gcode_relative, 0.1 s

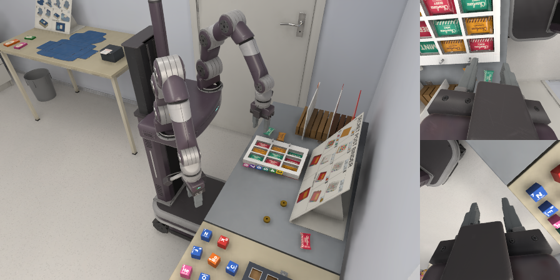R 279 -408 85, 1 -1 -100, 82 -57 1, 46. L 375 53 112, 0 -1 -100, -97 25 0, 46. Base. Camera 686 -1020 1016, -35 66 -66, 90 44 -5

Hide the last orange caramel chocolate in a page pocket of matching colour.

T1 G91 G1 X0.8 Y-0.2 Z-0.4
T2 G91 G1 X0.8 Y-0.2 Z-0.3
M100 (base) 13.5 -5.2 2.4
